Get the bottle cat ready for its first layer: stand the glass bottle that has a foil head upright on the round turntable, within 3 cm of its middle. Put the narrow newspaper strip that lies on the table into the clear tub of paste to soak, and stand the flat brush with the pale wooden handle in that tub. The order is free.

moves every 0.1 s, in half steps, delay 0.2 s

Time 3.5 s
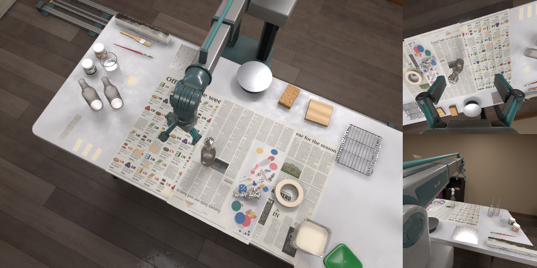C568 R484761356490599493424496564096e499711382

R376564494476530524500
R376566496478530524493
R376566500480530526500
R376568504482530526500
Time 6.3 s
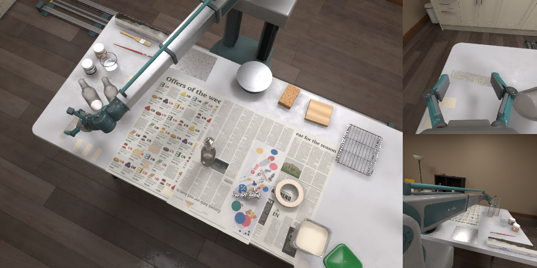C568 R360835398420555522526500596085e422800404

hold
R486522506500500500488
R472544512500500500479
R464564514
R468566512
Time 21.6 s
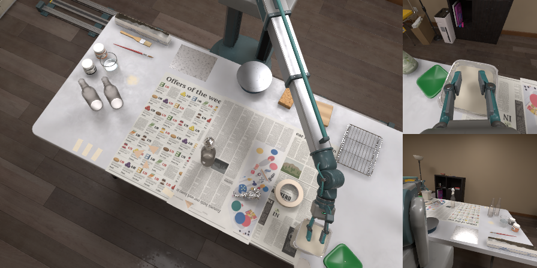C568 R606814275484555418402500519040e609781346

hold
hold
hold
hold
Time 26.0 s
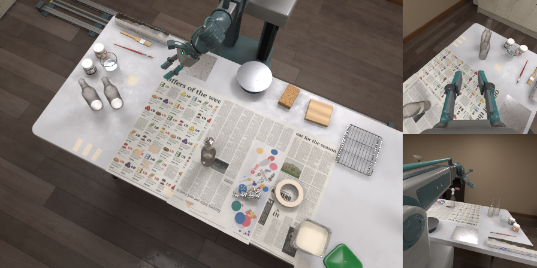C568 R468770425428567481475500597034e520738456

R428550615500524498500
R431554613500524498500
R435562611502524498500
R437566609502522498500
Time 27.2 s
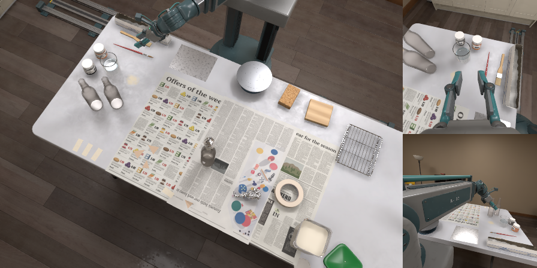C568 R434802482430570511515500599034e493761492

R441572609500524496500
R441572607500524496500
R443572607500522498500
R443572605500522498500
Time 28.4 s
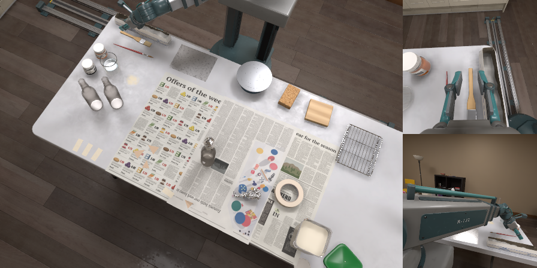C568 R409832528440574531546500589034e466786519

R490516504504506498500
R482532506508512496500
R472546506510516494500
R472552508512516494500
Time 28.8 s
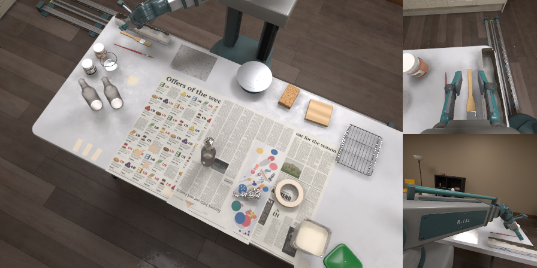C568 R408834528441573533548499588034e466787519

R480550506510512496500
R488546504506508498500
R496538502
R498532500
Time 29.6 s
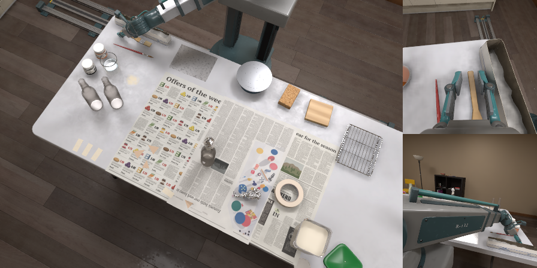C568 R404847529446573542556494583034e456799514

hold
R500500500
hold
hold
R500500500500500500466
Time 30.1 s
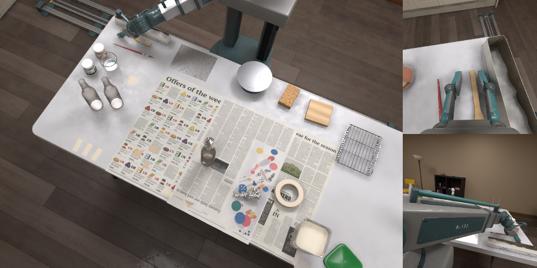C568 R403848529444573538556500583034e458800516

hold
hold
hold
hold
hold
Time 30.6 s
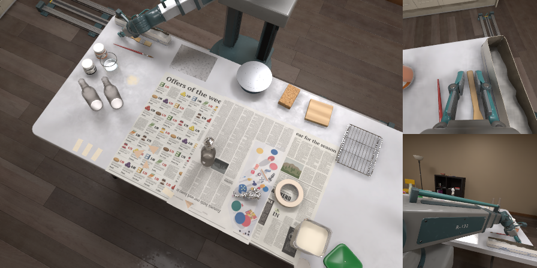C568 R403848529444573538556500583018e458800517

hold
hold
R500486500
R498462502
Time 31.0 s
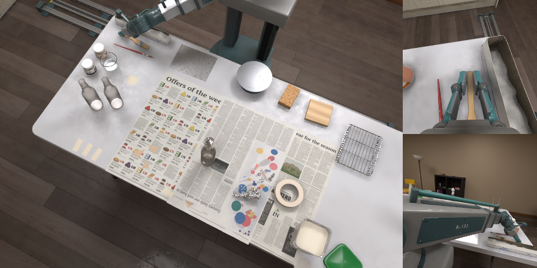C568 R403848529444573538556500583014e458800516

R494430504
R492404504
R490388494
R490380478
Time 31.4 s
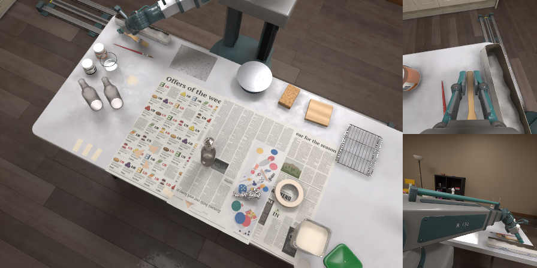C568 R403841529444573538556500583014e458795517

R489382454502498502500
R489392430
R489402410502496504500
R489408398502496504500
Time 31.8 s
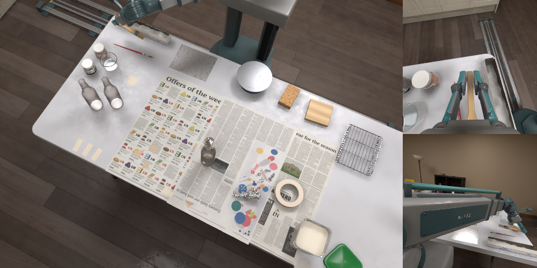C568 R401821525443573538555500583014e456779514

R489412392504496504500
R489414392504496506500
R489414392504498506500
R489414394504498508500
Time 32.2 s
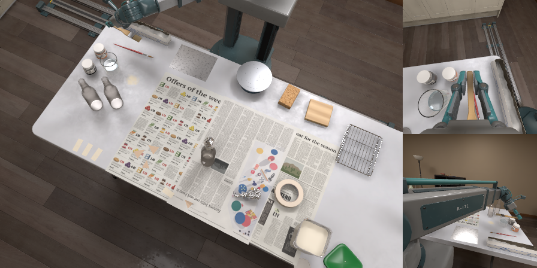C568 R400805508441572538554500584014e455766501

R489418398504496508500
R491426406506496508500
R493436420504498508500
R493448436504498508500
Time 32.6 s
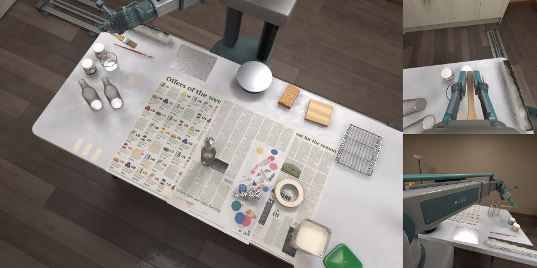C568 R398790490437568538552500585014e454755484

R495464454
R498480476
R500492490
R500498498
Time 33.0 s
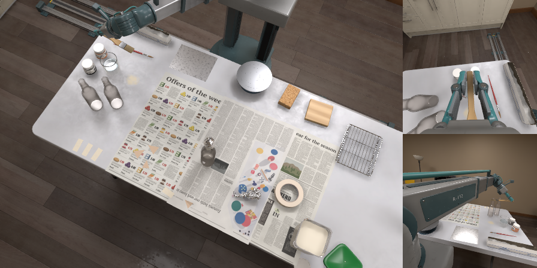C568 R397782479434565539551500586014e454749473

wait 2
B500501500
B500505500
B500511500
B500517500
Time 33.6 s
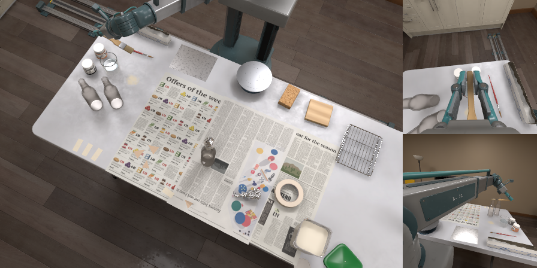C568 R397782478434565539551500586014e454748472

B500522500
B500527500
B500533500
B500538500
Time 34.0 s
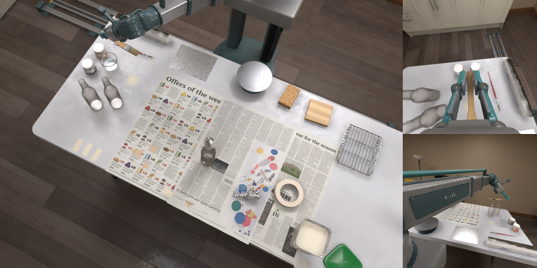C568 R404782475434565539551500586014e460748469

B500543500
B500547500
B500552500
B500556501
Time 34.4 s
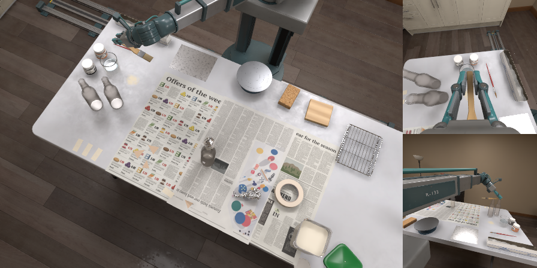C568 R419782467434565539551500586014e474748462

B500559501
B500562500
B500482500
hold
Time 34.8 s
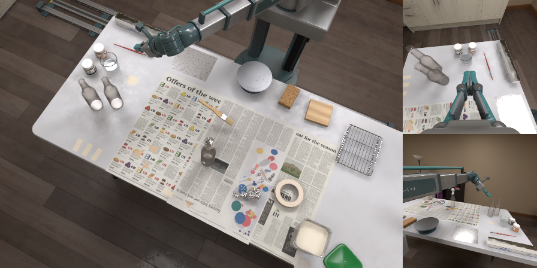C568 R441782456434565539551500586000e495748451

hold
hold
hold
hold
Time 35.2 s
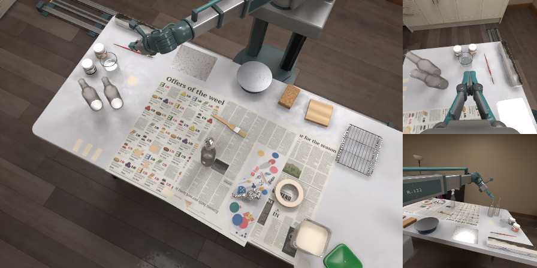C568 R431783461435566539551500586000e492748452

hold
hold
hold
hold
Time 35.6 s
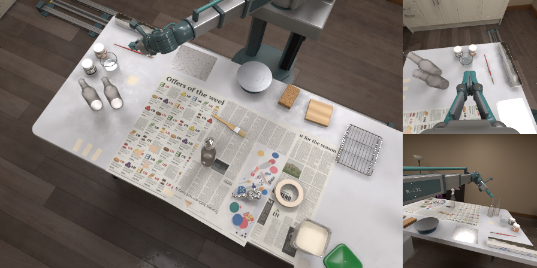C568 R434782460434565539551500586000e490748453

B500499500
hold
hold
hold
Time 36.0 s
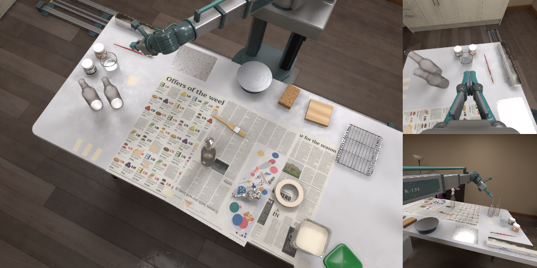C568 R434781460434565539551500586000e491748453

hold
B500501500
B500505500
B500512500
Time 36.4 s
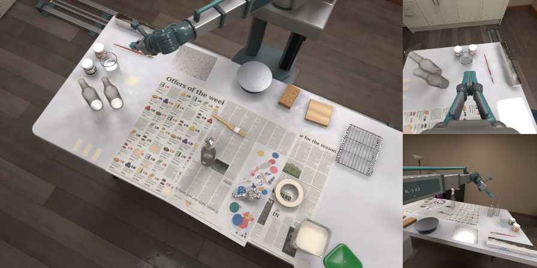C568 R434782460434565539551500586000e491748453

B500519500
B500526500
B500532500
B500539500
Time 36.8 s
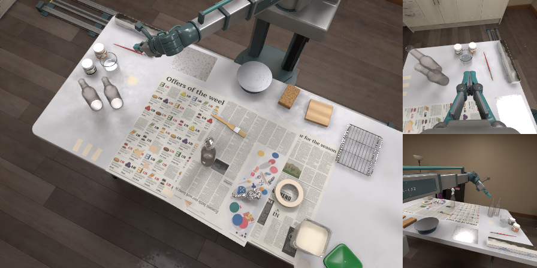C568 R439782457434565539551500586000e495748451

B500545500
B500550500
B500554500
B500559500
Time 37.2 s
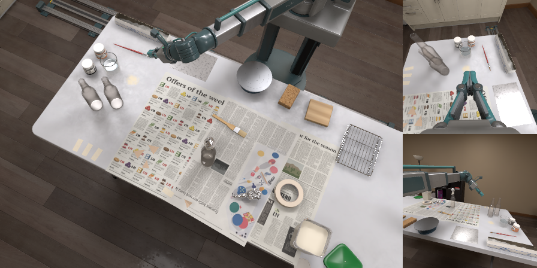C568 R455782449434565539551500586000e509748444

B500563501
B500567501
B500569500
B500571500
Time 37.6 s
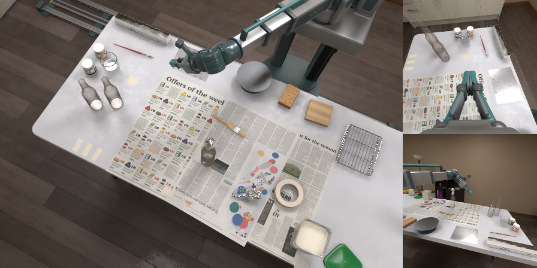C568 R478782437434565539551500586000e532748433

B500572500
B500573500
B500573500
B500572500
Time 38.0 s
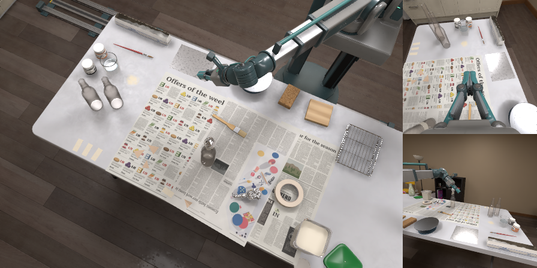C568 R506781424434565539551500586000e559748419

B500571500
B501569500
B501566501
B500562501
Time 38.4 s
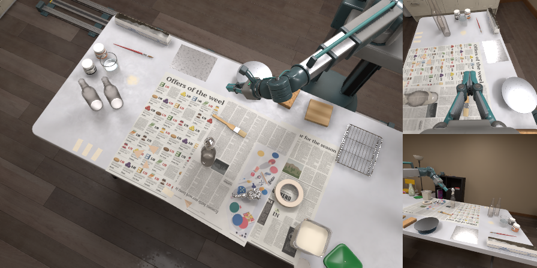C568 R534781410434565539551500586000e587748405

B500558500
B500554500
B500550500
B500544500
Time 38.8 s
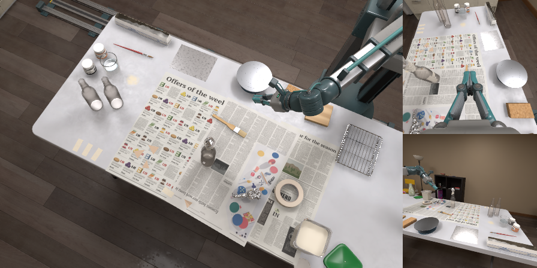C568 R558781398434565539551500586000e612748393

B500538500
B500531500
B500525500
B500518500
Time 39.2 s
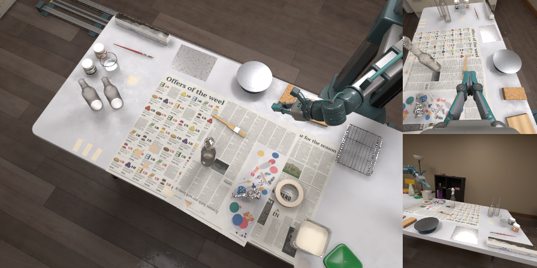C568 R574781389434565539551500586000e629748384

B500512500
hold
hold
hold
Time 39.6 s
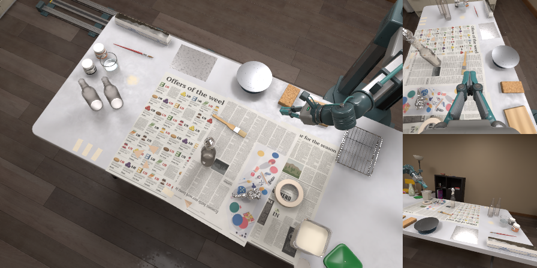C568 R581781386434565539551500586000e637748380

hold
hold
hold
hold
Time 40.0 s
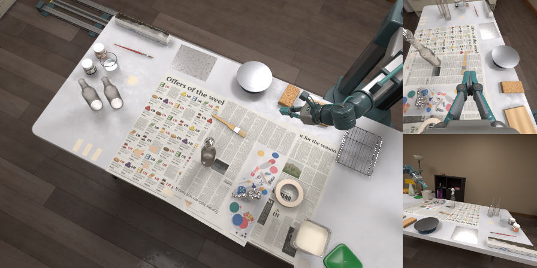C568 R580781386434565539551500586000e637748380

R482516508
R462534515498502498514
R438556525498504496513
R426570529498504496530
R414578535498504496500
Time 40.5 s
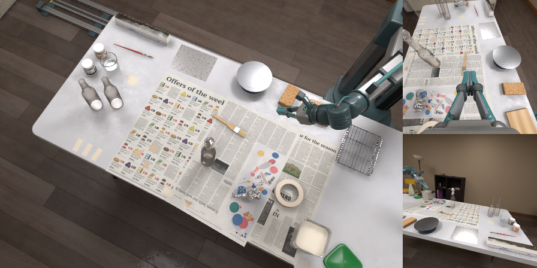C568 R577785388435565539551500586002e635750381

R410584537496504496524
R403586539496504494500
R403588539496504494500
R403588541496504494500
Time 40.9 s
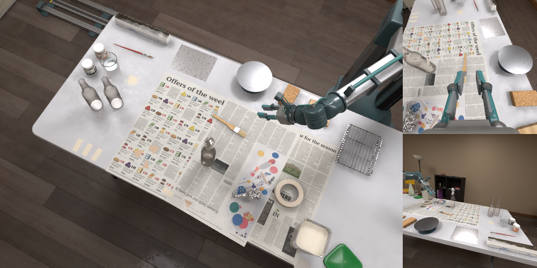C568 R562798394437567539553500585032e621760384

R403588541496504496500
R405588541496504496500
R406586537498504496500
R412580535498504496500
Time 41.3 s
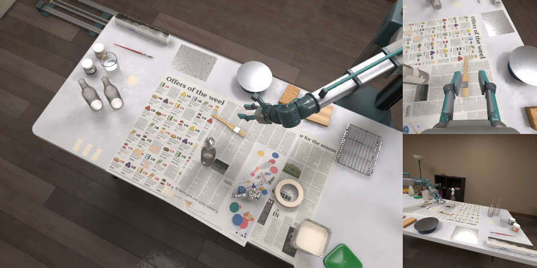C568 R545813401441570539556500583037e603771389

R422572531498504496500
R436560527496502496500
R450546521
R470530514
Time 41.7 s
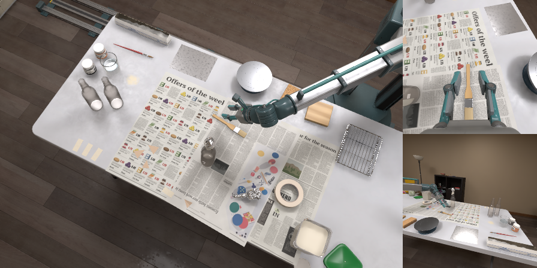C568 R530827406443572540558500582037e587782394

R486514506
hold
hold
R490524506
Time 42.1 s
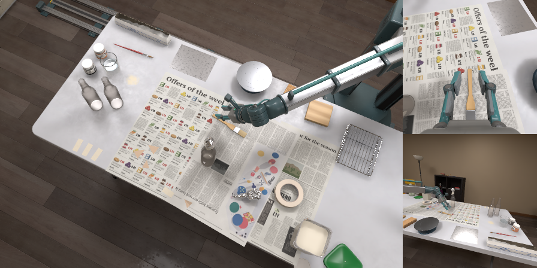C568 R525832409444573539558500582037e580787396

R480548512500502500500
R474568516
R474572514
R484562510
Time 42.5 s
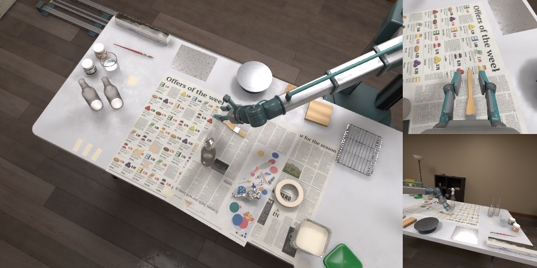C568 R523836410444573540558500581037e579790397

R492548504
R498530500
hold
hold
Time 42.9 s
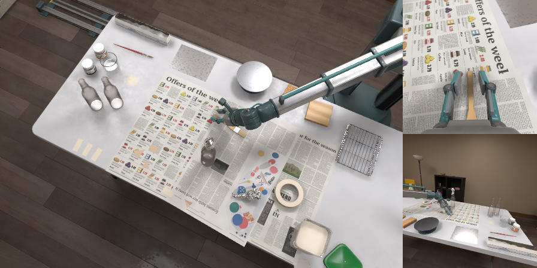C568 R521847411445573540558500581037e575800398

hold
hold
R500500500500500500463
hold
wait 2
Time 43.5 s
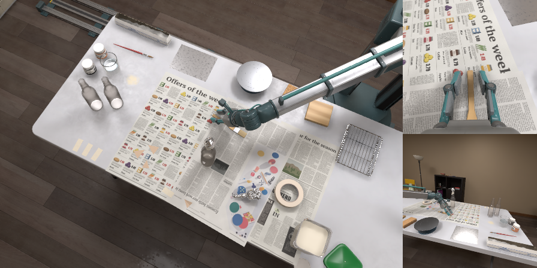C568 R521848411444573540558500581037e575802398

hold
hold
hold
hold
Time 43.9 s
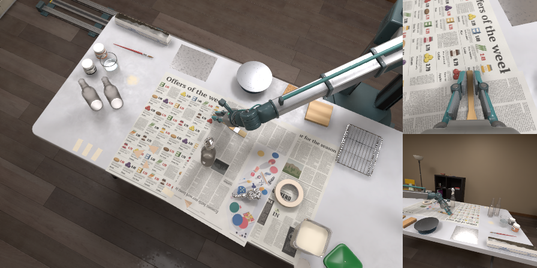C568 R521848411444573540558500581015e575802398

R500490502
R498474502
R496450504
R494430504
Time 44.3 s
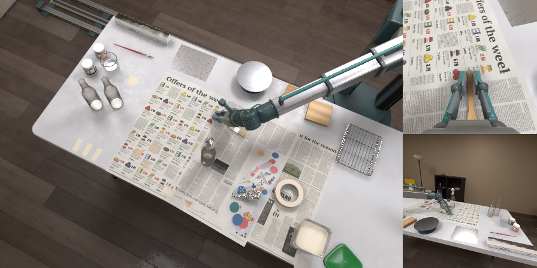C568 R521847411444573540558500581015e575801398

R492414504
R492410506
R494414506
R494428504
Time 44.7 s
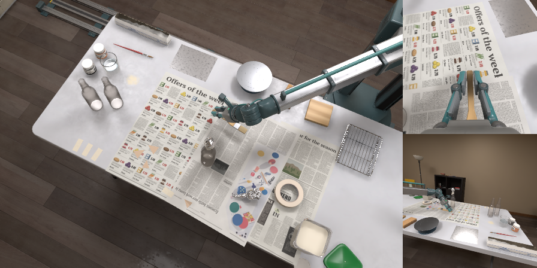C568 R519835412444573540558500581015e574792399

R496448502
R498472502
R498488502
hold
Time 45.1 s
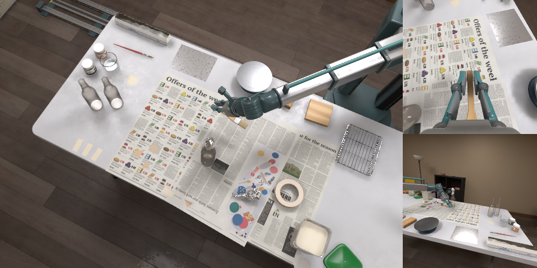C568 R519823413445573540558500581015e573781399

hold
hold
R510484480
R519464460500498500500
R531442438
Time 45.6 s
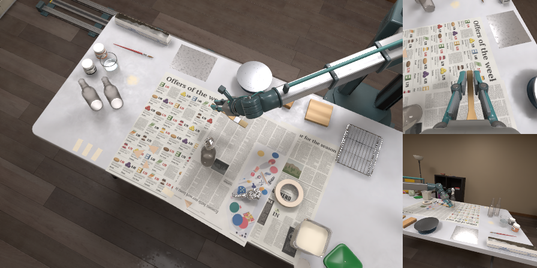C568 R518823413444573540558500581015e573779400

R537430426502496500500
R541420415502496502500
R545414407504496504500
R545412403504496506500
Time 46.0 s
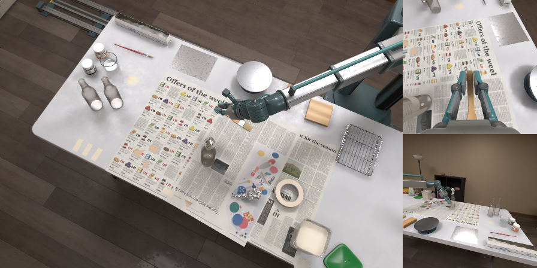C568 R523815404444573539557500582015e577772392

R547414401504496506500
R549418399506496508500
R551424395506496508500
R553432391508496510500
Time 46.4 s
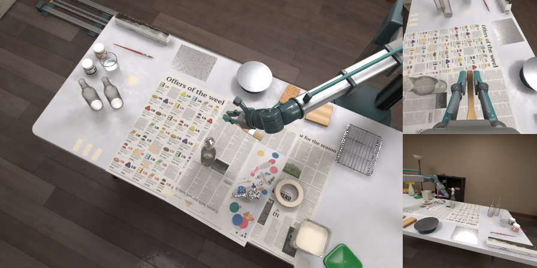C568 R530800388441570539555500583015e586761378

R553442387508496512500
R556452383508496514500
R558460379508496514500
R560470377510496514500
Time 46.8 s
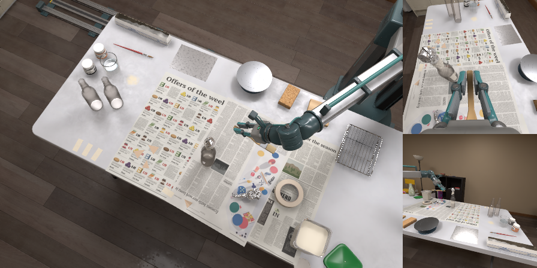C568 R540788370436565541553500585015e596753361

R560478375510496516500
R560486375510496518500
R560492375512496520500
R560496375512496520500
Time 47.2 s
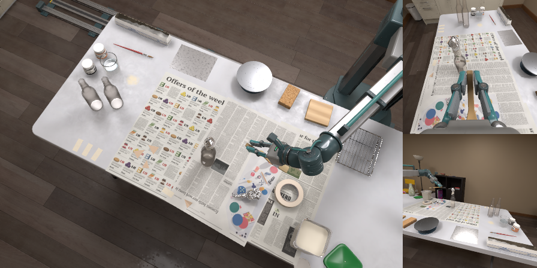C568 R550782349430557542551500586015e608752342

R560498375512496522500
R560498373514496524500
R562498373514496524500
R562496375514496526500
